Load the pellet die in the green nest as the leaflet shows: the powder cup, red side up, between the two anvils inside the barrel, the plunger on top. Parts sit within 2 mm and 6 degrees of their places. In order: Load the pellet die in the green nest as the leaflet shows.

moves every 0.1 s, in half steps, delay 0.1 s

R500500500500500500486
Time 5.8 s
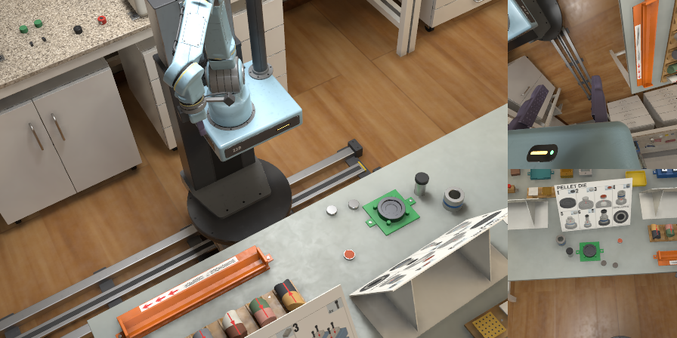C551 R436834548509600497534494406072e442779630

R510506498500502500500
R528518494499504497500
R551532487499512493500
R572544484497520488500
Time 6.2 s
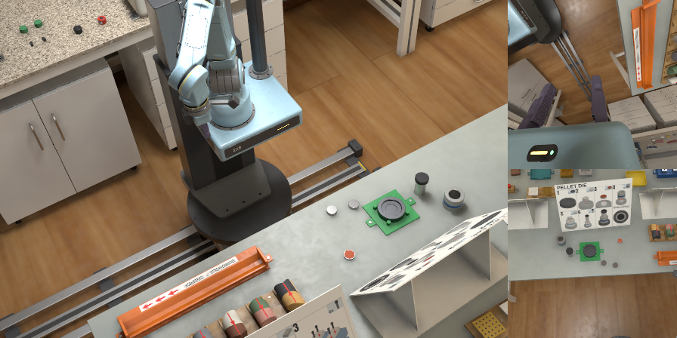C551 R442838547512599496530493405058e443779629

R583552481496526485500
R580550481495528482500
R571546482495530482500
R568542484495530482500
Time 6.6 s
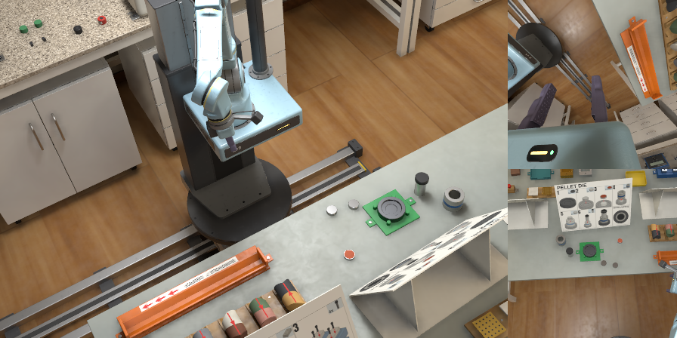C551 R457847543521597491511488401058e445779627

R565540485495530482500
R561540485496532480500
R558540486496530480500
R557540488495530482500
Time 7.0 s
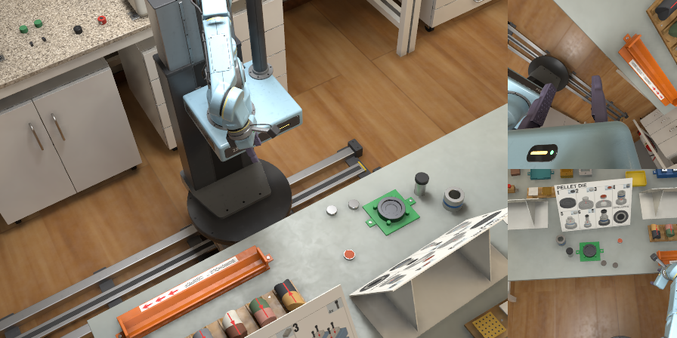C551 R471856540530594482486486402058e447780625

R556538490495530482500
R556538490495530482500
R557540488496532480500
R558540491496530480500
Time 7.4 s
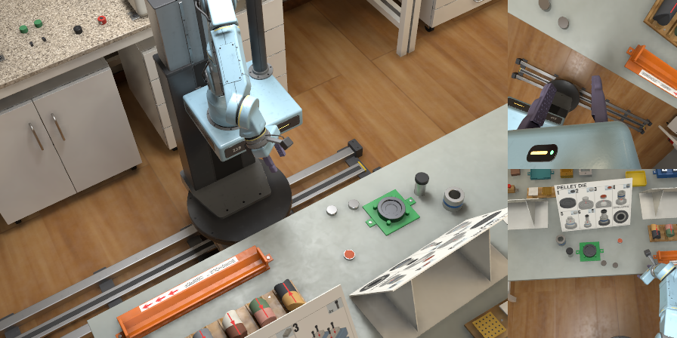C551 R485866537537588470459487410058e451781621

R558540491495530482500
R561542490495530482500
R558544491495528482500
R553544492494526484500
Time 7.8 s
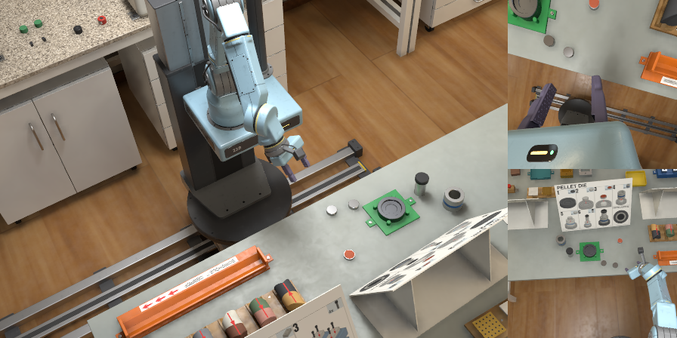C551 R496874535540582460440490420058e454783617

R546540492495524487500
R534532494498516490500
R519522498499510493500
R512520499500506496500
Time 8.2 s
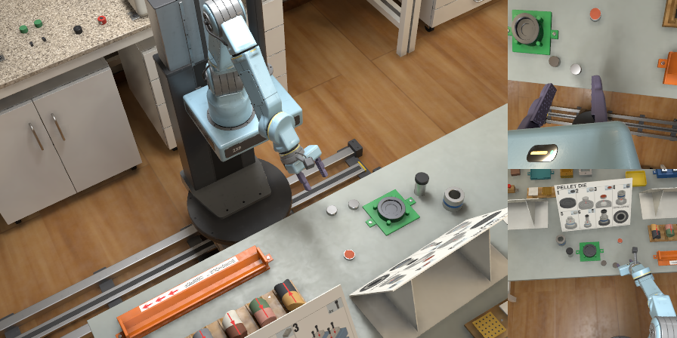C551 R505883533540578452428494431058e455786609

R512518497499506497500
R512514497499506497500e449524450
R512512499498506495500e455524456
R512514497498506495500e472524462
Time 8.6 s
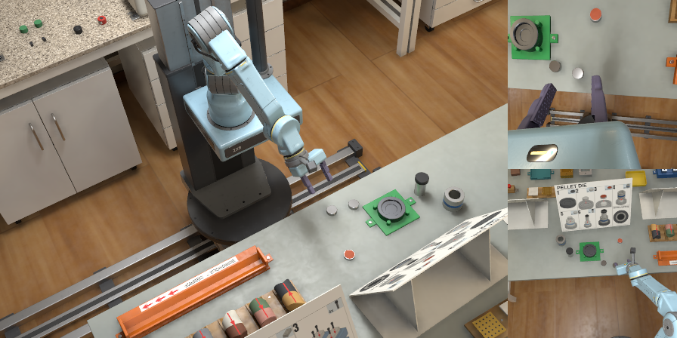C551 R507886533539577450425495434058e445790599

R517518497500506496500
R512518497500506496500
R517536497498510495500
R523560498497514492500
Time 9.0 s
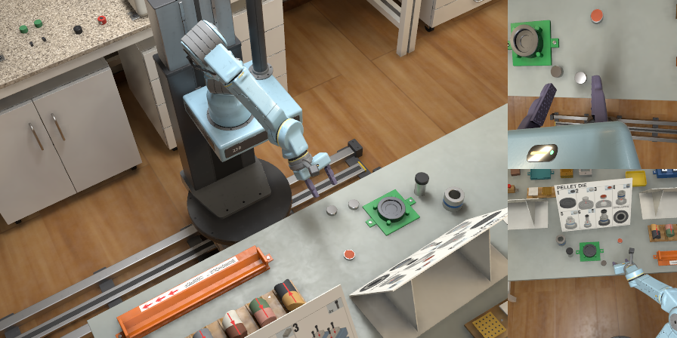C551 R510890532539575447421497438058e441795591

R521564497499512493500
R512550499500506496500
R504532502
R500518500
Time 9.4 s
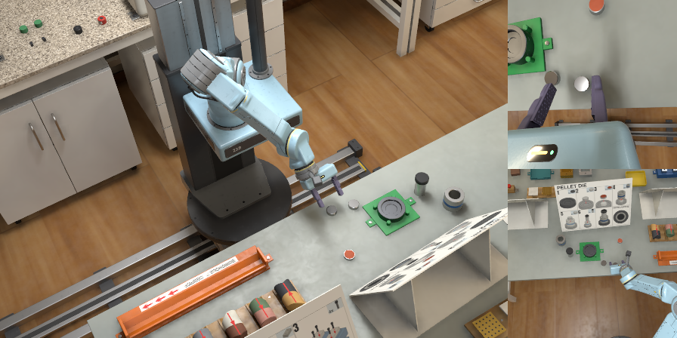C551 R514903532538573444417500444058e439808576

R499508502
hold
hold
R500500500
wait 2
R510524503
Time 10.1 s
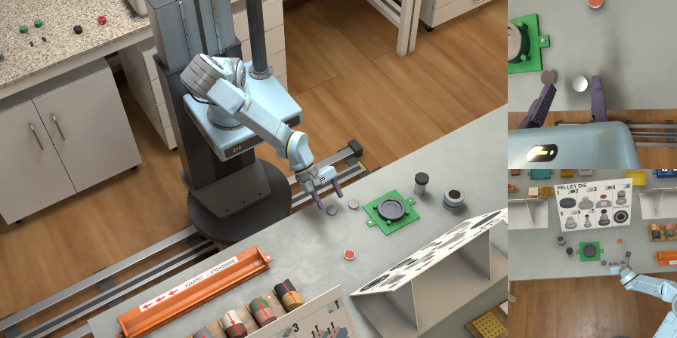C551 R514904532538573444417500444058e439809575

R520544505500500500486
R516546503
R507530504498500499478
R503516504
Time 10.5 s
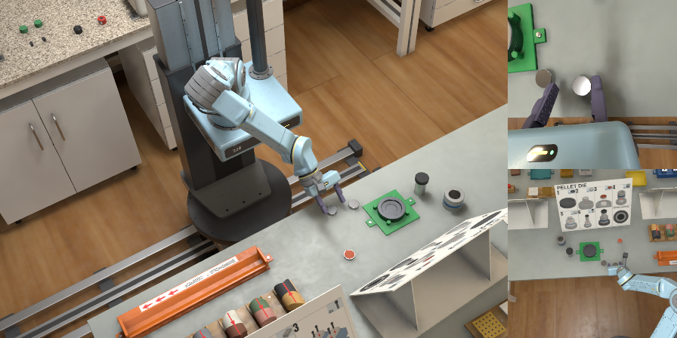C551 R517911533538573444417500444048e441815569

R504504502500500500500
hold
hold
R500500500500500500490
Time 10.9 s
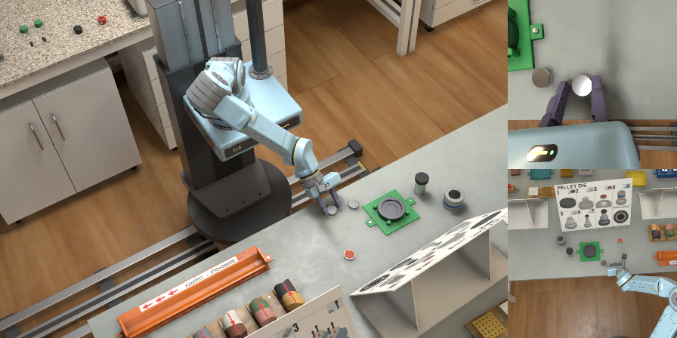C551 R517913533539573444417500444035e442817568

hold
hold
hold
R500500500500500500492
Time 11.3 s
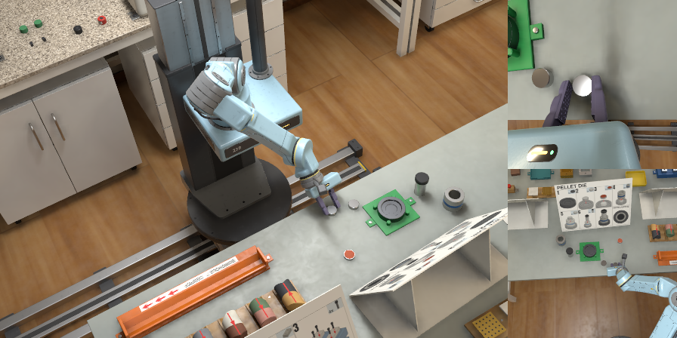C551 R517913533539573444417500444031e442817568

hold
hold
R504482500
R514466498500498500500e506474521
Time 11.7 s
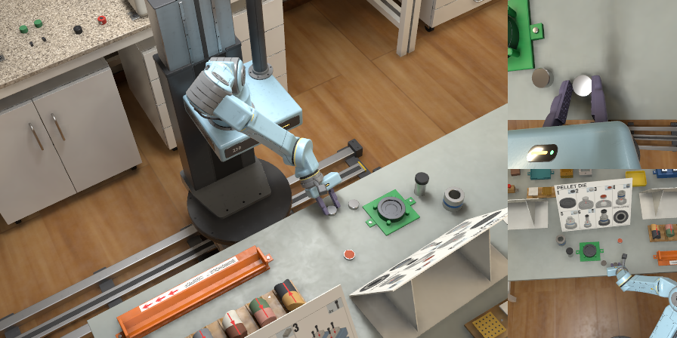C551 R517913533539573444417500444030e442817568

R541458498500494500500e523474520
R570460494500490500500e547480518
R590468493500486500500e561492512
R597482494500486500500e565506503
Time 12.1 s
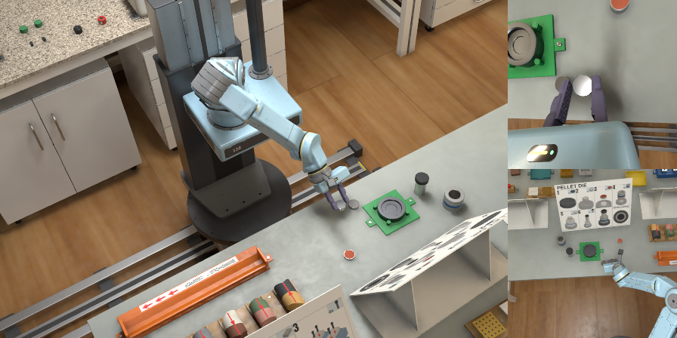C551 R529904532542573446421500439030e451812572

R600488491500484500500e567514499
R600488491500484500500e567516499
R588492494500488500500
R578498496500492500500
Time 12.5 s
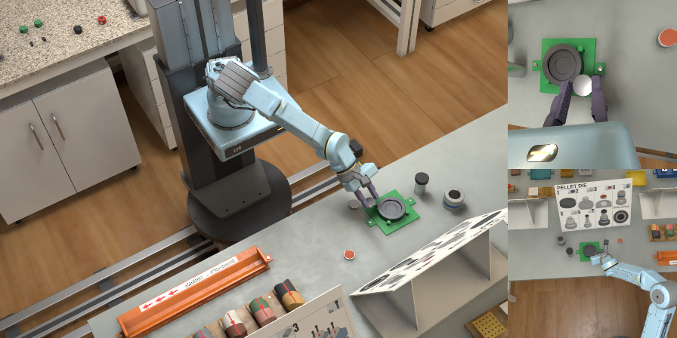C551 R548902530547573450427500431030e463814572

R554508495
R530516497501498498500
R512514497
R504510500
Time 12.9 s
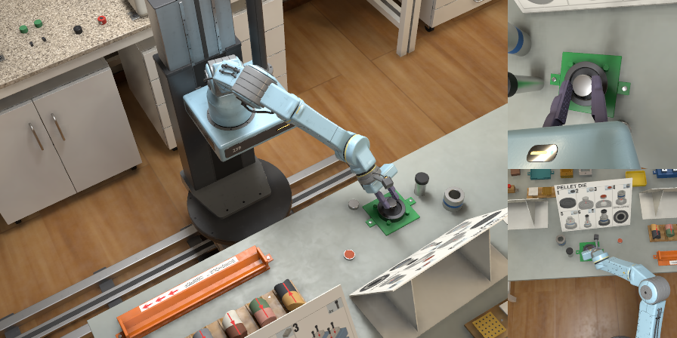C551 R560903529549573453430500429030e472819572

hold
R499502502
hold
R500500500
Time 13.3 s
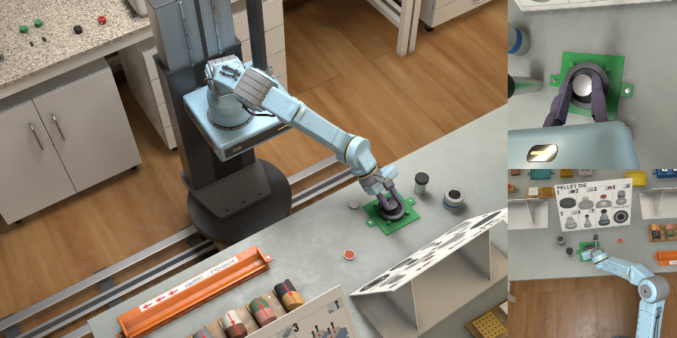C551 R561905529549573453430500428030e473820571

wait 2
R500502500
R499506502
R499510502
R500512500
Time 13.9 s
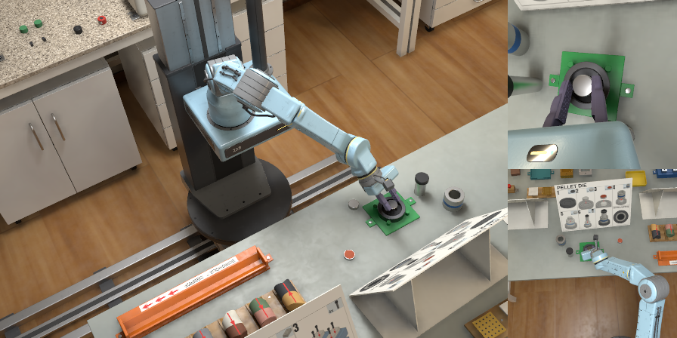C551 R561905529549573453430500428030e473820571

R500512500
R500510500
R500508500
R500506500
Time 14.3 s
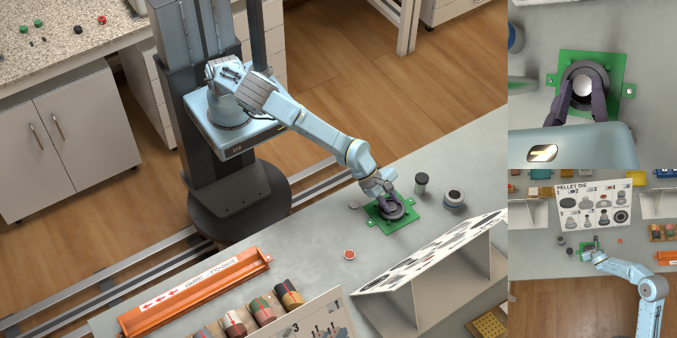C551 R561908530549573453430500428030e473822569

R500504500
R500504500
hold
hold
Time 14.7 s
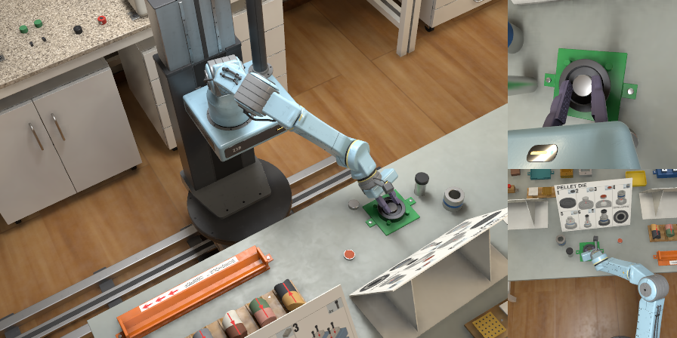C551 R561909530549573453430500428030e473823569

R500500500
hold
hold
hold
R500500500500500500510
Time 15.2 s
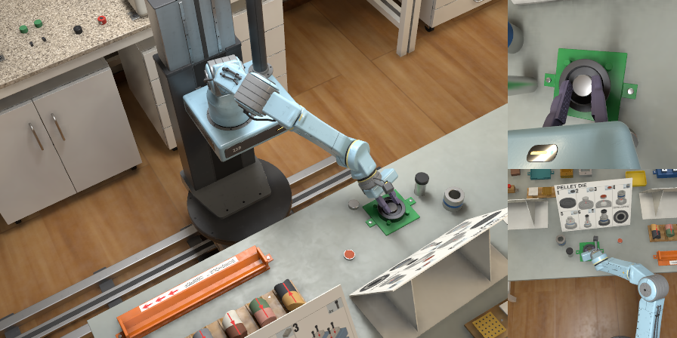C551 R561909530549573453430500428030e473823569

R500500500500500500503
hold
hold
hold
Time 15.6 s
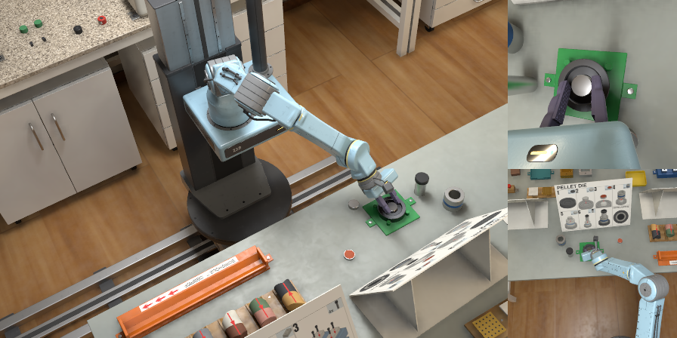C551 R561909530549573453430500428034e473823569

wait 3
R498500499
R495498496
R493482492
R485466486498502499524
R460466463498508499500
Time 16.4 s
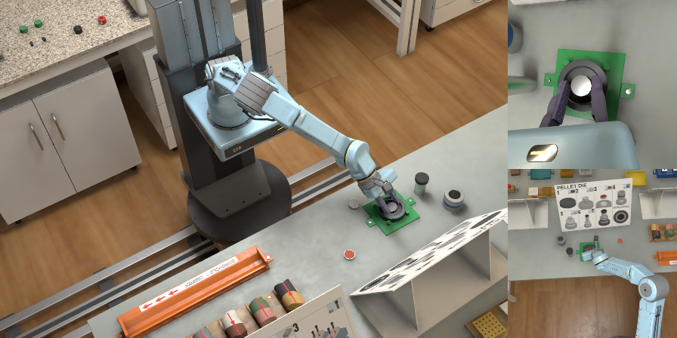C551 R561907529549573453430501428034e472821570

R438480441500512500500
R424490427498518499500e457494492
R418498422496522498500e454502484
R417502419498522499500e459506484
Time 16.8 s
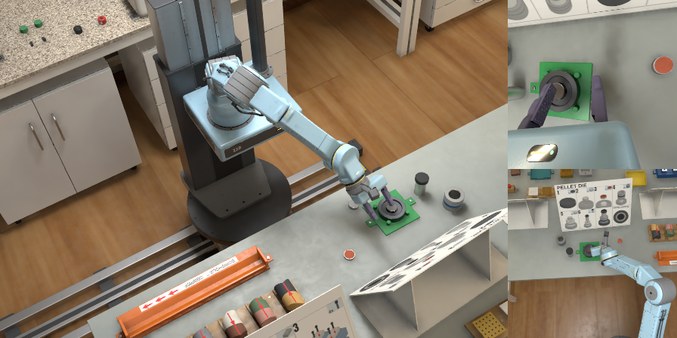C551 R548902518545572448424500435058e465817570

R420502423498520499500e461506488
R425504430498516499500e466510488
R433506436498514499500e470512488
R452514452e478516485
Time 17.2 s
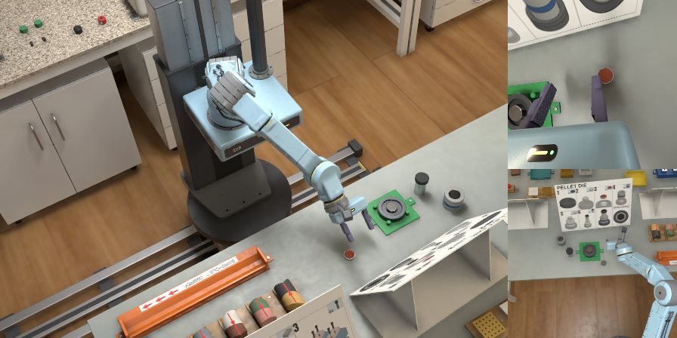C551 R531903501537571440415500447058e456819567

R470520470499504502500e484518483
R486518487e491516487
R495514496e496510494
Re499504497
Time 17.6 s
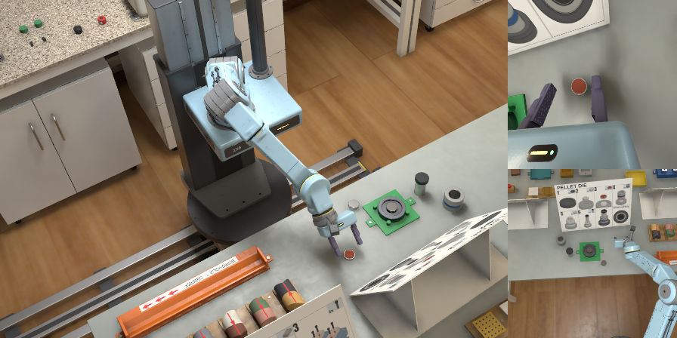C551 R523906493534571439413499451058e453823564

hold
hold
hold
hold
R512518508
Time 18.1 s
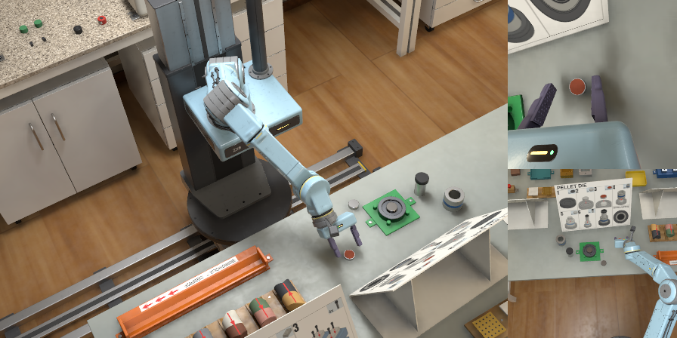C551 R523907493534571438413499451058e453823564

R521534512500500500486
R518534509
R507524504499500497478
R504514502
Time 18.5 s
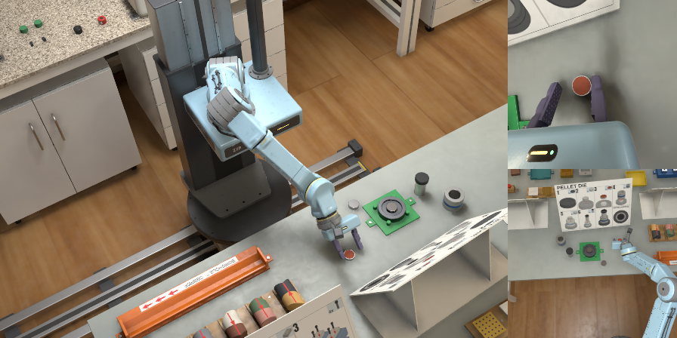C551 R526913495534571438413499451042e454827561

R502506501500500500500
R504498502
hold
hold
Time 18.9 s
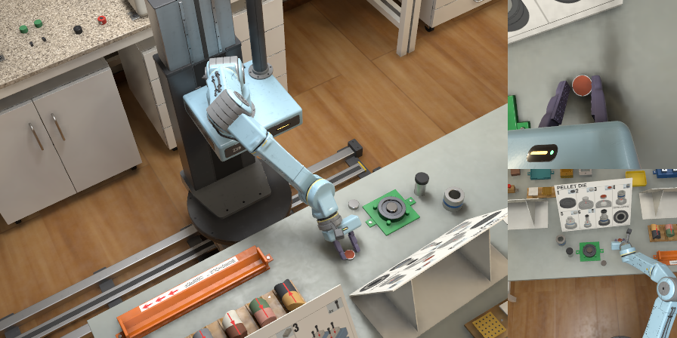C551 R527914495535571438413500451035e454829560

R500500500500500500492
hold
hold
hold
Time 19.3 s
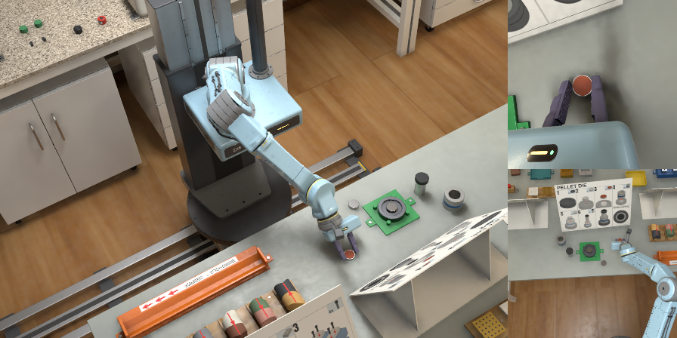C551 R527914495535571438413500451031e454829561

hold
R500500500500500500496
hold
hold
R503482504
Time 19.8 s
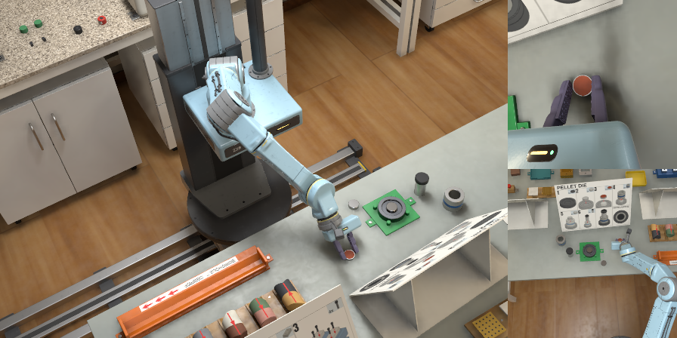C551 R527914495535571438413500451030e454829560

R510462512500496500500
R532454534500492500500
R556460554500486500500
R572470571500482500500
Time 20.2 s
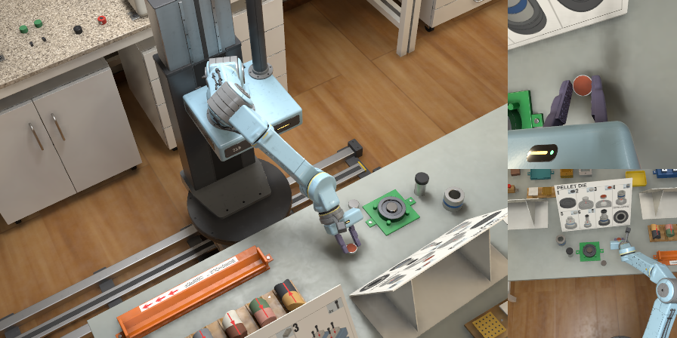C551 R530908499537570439415500448030e456823564

R576482577500480500500e529484519
R578488578500478500500e531492513
R577488575500478500500e535492515
R572492571500482500500e538496514
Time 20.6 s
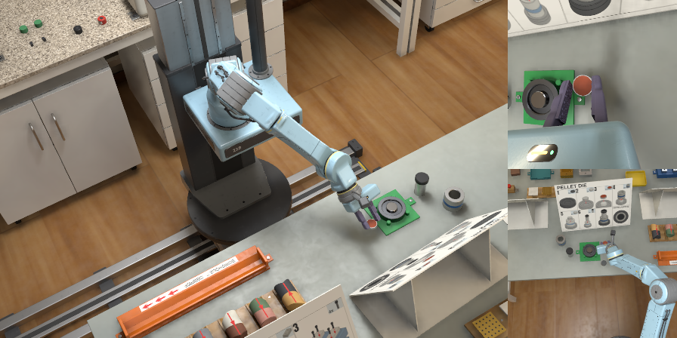C551 R546903515545570445423500436030e463819568

R562498564502486501500e535500510
R544508546
R526516528
R514516513
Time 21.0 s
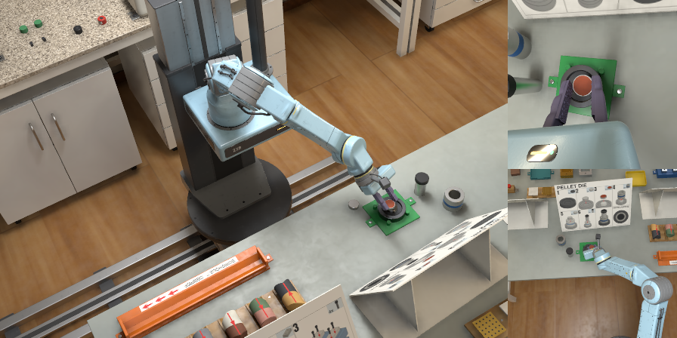C551 R560902528550571451430500428030e470819571

R505510504
hold
R499504497
hold
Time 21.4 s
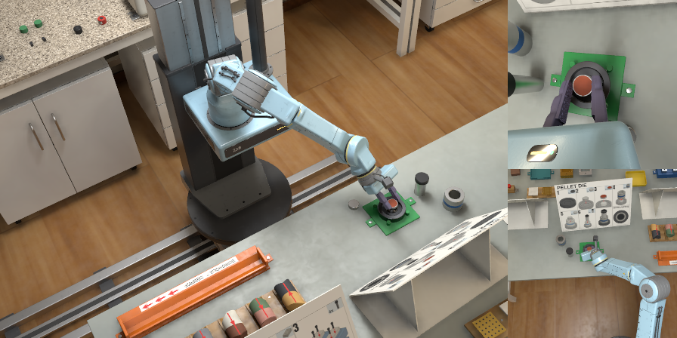C551 R561905530550571451430500428030e472821570

hold
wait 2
R500504500
R500508500
hold
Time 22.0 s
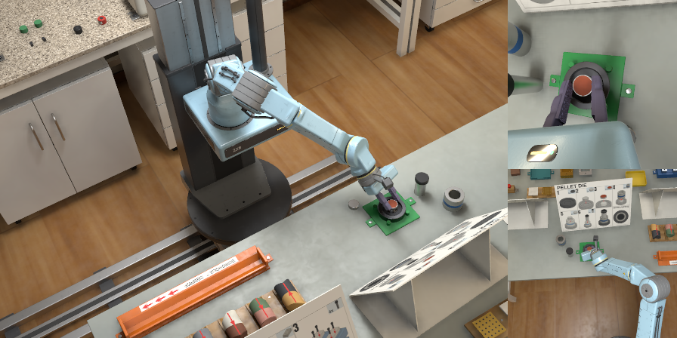C551 R561905530550571451430500428030e472821570

R500502500
R500502500
R500504500
R500504500
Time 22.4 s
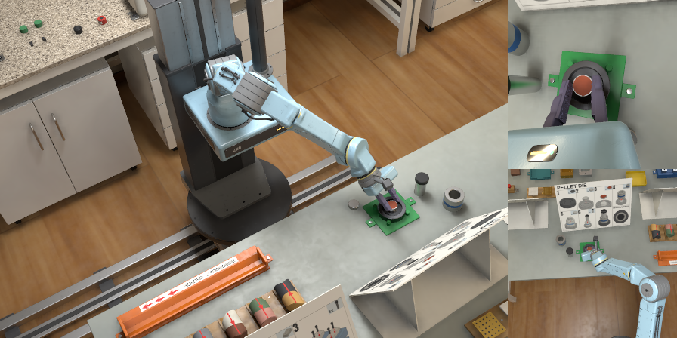C551 R561906530550571451430500428030e472822569

hold
hold
R500500500500500500500
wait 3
R500500500500500500512
hold
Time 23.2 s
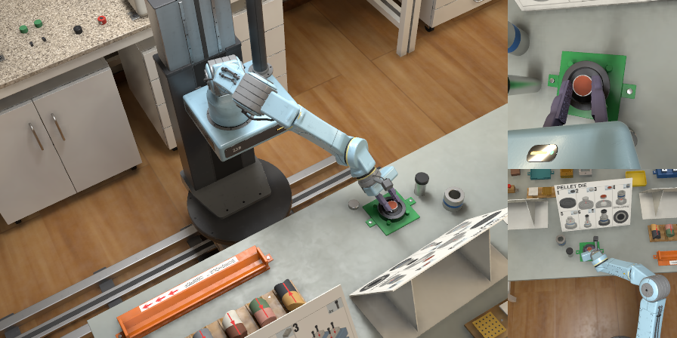C551 R561906530551571451430500428030e472822569

hold
hold
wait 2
R499500497
R497496496
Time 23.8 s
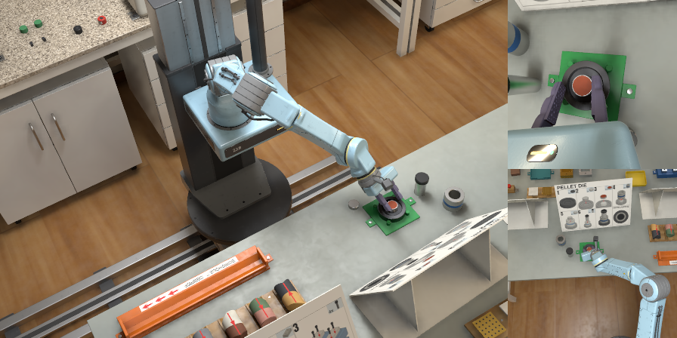C551 R561906530551571451430500428042e472822569

R501476498500498500500
R507454499501496503530
R526446502503492504500
R547448501503488504500e526482524
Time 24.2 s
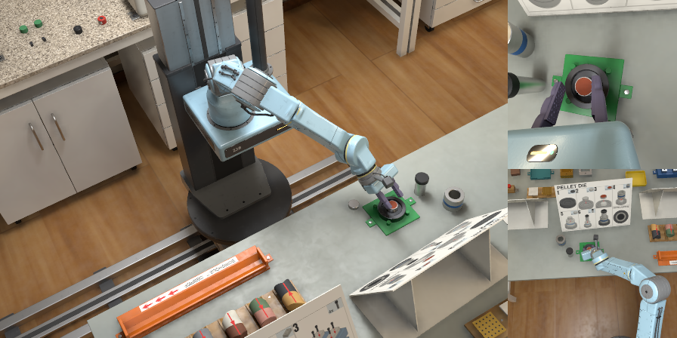C551 R562901529551571452431500427044e472818572

R563456499502486505500e519516494
R580470499505482507500e526552470
R594484499507478508500e542576465
R606494503505476507500e563590471
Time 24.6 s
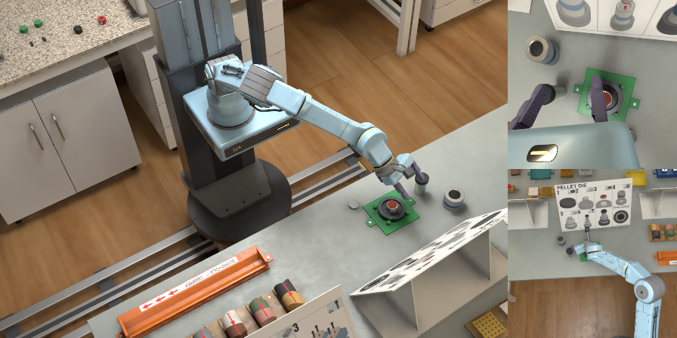C551 R575892529553574459440499420072e477821572

R606504503505478509500
R595514502505482507500
R579524503503486504500
R551532500501494503500
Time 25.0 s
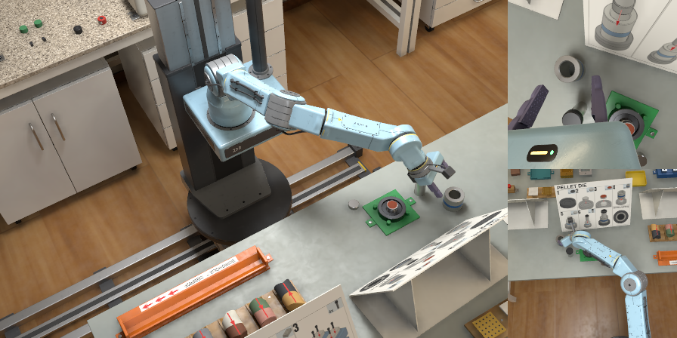C551 R598892530554579472454500411072e494841569

R527532500499498502500
R509522500
R501510498
hold
